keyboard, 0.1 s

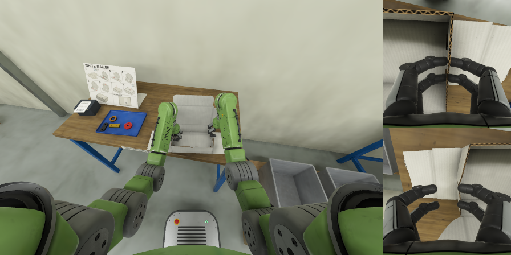R 164 632 441, 5 100 0, -100 5 2, 34, tips 18 -24 131, 18 26 131, -18 27 132, -18 -23 131. L -115 692 448, 0 100 0, -100 0 3, 0, tips 17 8 130, 18 -6 130, -18 -7 130, -18 7 130. Base. Head 0 52. Camera 730, 0 79 61, 100 0 0

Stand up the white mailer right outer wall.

R> d7 r5 j4 z27 thumb 0 -5 6 index 0 2 7 middle 0 2 6 ring 0 -3 7
